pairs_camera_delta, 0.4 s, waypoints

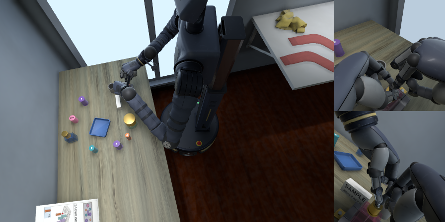R -243 -177 1178, -38 65 66, -79 15 -60, 0, tips 21 44 81, 17 47 124, 6 43 74, -10 40 66, -22 38 60. L -249 -163 1183, 19 -22 96, 97 22 -14, 3, tips 16 -34 124, 16 -60 125, 7 -44 67, -10 -42 60, -22 -41 55. Base. Camera 1107, -3 -43 -90

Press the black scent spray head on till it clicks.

R: position x=+0 y=+7 z=+16 rotation rx=+0.1 ry=+0.1 rz=+0.0 thumb thumb_x=+0 thumb_y=+0 thumb_z=+0 index index_x=+0 index_y=+1 index_z=+0 middle middle_x=+0 middle_y=+0 middle_z=+0 ring ring_x=+0 ring_y=+0 ring_z=+0 little little_x=+0 little_y=+0 little_z=+1 | L: position x=+1 y=+2 z=+4 grip=-2 thumb thumb_x=+0 thumb_y=-5 thumb_z=-1 index index_x=+0 index_y=+5 index_z=-2 middle middle_x=+0 middle_y=+0 middle_z=+0 little little_x=+0 little_y=+0 little_z=+0 | base forward=+0 left=+0 turn_left=+0.0
